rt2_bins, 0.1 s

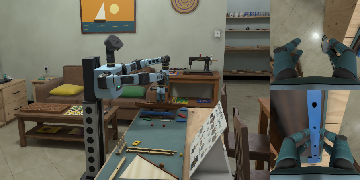R 434 118 61, 0 1 -100, 1 100 1, 20, tips 19 -18 131, 19 18 131, -19 18 131, -19 -18 130. L 440 395 161, 0 0 -100, 1 -100 0, 74, tips 19 45 131, 19 -45 131, -19 -45 131, -19 45 131. Base. Camera 694 -2080 687, -21 95 -23, 98 21 -2

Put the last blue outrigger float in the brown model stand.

0 128 128 127 128 128 128 243 128 128 128 128 128 128 128 128 128 128 128 128 128 128 128 128 128 128 85 128 128 128 128 128 128 128 128 128 128 128 128 128 128 128
